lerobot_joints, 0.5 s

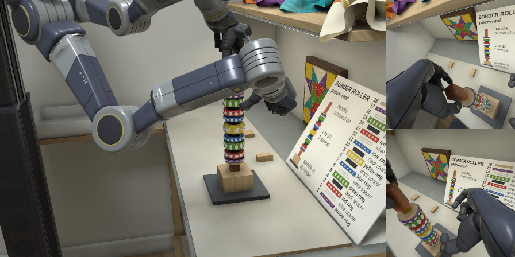R joints 45 49 -23 65 75 -99 -11, 538 -281 270, -24 67 -70, 94 34 0, 38, tips 15 10 114, 15 83 115, 6 43 74, -10 40 66, -22 39 59. L joints -55 90 -3 14 -36 -113 97, 498 -188 350, 0 0 -100, -58 -82 0, 25, tips 15 -19 124, 15 -74 125, 7 -44 74, -10 -40 66, -22 -39 60. Torso joints 648. Base. Camera 290 -1111 544, 10 93 -35, 99 -13 -5
{"right_j1.pos": 44.6, "right_j2.pos": 49.5, "right_j3.pos": -22.6, "right_j4.pos": 65.5, "right_j5.pos": 74.9, "right_j6.pos": -98.6, "right_j7.pos": -10.6, "right_grip.pos": 39, "right_thumb_x.pos": 15.3, "right_thumb_y.pos": 10.4, "right_thumb_z.pos": 114.1, "right_index_x.pos": 15.3, "right_index_y.pos": 83.0, "right_index_z.pos": 114.8, "right_middle_x.pos": 6.3, "right_middle_y.pos": 43.2, "right_middle_z.pos": 73.9, "right_ring_x.pos": -10.0, "right_ring_y.pos": 40.1, "right_ring_z.pos": 66.0, "right_little_x.pos": -21.5, "right_little_y.pos": 38.6, "right_little_z.pos": 59.2, "left_j1.pos": -54.7, "left_j2.pos": 89.6, "left_j3.pos": -2.6, "left_j4.pos": 14.4, "left_j5.pos": -35.6, "left_j6.pos": -113.0, "left_j7.pos": 97.5, "left_grip.pos": 26, "left_thumb_x.pos": 15.3, "left_thumb_y.pos": -18.8, "left_thumb_z.pos": 124.1, "left_index_x.pos": 15.1, "left_index_y.pos": -74.5, "left_index_z.pos": 125.4, "left_middle_x.pos": 6.6, "left_middle_y.pos": -43.6, "left_middle_z.pos": 73.9, "left_ring_x.pos": -9.8, "left_ring_y.pos": -40.0, "left_ring_z.pos": 65.5, "left_little_x.pos": -21.5, "left_little_y.pos": -39.1, "left_little_z.pos": 59.5, "t1.pos": 647.8, "forward.pos": 0.0, "left.pos": 0.0, "turn_left.pos": 0.0}

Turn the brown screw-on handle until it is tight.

{"right_j1.pos": 44.6, "right_j2.pos": 49.5, "right_j3.pos": -22.6, "right_j4.pos": 65.5, "right_j5.pos": 74.9, "right_j6.pos": -98.6, "right_j7.pos": -10.5, "right_grip.pos": 39, "right_thumb_x.pos": 14.9, "right_thumb_y.pos": 10.8, "right_thumb_z.pos": 114.0, "right_index_x.pos": 14.6, "right_index_y.pos": 82.9, "right_index_z.pos": 114.9, "right_middle_x.pos": 6.3, "right_middle_y.pos": 43.2, "right_middle_z.pos": 74.1, "right_ring_x.pos": -10.0, "right_ring_y.pos": 40.0, "right_ring_z.pos": 65.6, "right_little_x.pos": -21.4, "right_little_y.pos": 38.4, "right_little_z.pos": 59.1, "left_j1.pos": -54.5, "left_j2.pos": 89.4, "left_j3.pos": -2.6, "left_j4.pos": 14.8, "left_j5.pos": -35.6, "left_j6.pos": -113.1, "left_j7.pos": 97.2, "left_grip.pos": 26, "left_thumb_x.pos": 15.6, "left_thumb_y.pos": -18.8, "left_thumb_z.pos": 124.2, "left_index_x.pos": 15.1, "left_index_y.pos": -73.8, "left_index_z.pos": 125.4, "left_middle_x.pos": 6.6, "left_middle_y.pos": -43.5, "left_middle_z.pos": 73.4, "left_ring_x.pos": -9.8, "left_ring_y.pos": -40.1, "left_ring_z.pos": 65.7, "left_little_x.pos": -21.1, "left_little_y.pos": -38.8, "left_little_z.pos": 59.5, "t1.pos": 647.8, "forward.pos": 0.1, "left.pos": -0.1, "turn_left.pos": 0.0}
